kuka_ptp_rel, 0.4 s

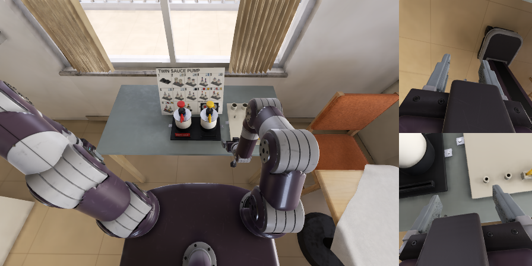R joints 0 38 60 92 -1 -55 1, 454 -186 63, 70 1 -71, 1 -100 -1, 94. L joints 53 24 20 109 0 27 -52, 274 466 214, -1 -1 -100, 2 -100 1, 54. Torso joints 814. Base. Head 0 58. Camera 11 2 868, 53 0 -85, 0 -100 0

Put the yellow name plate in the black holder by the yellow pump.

R: PTP_REL {A1 20.53, A2 1.55, A3 -2.78, A4 -2.26, A5 -18.50, A6 4.13, A7 -2.67}
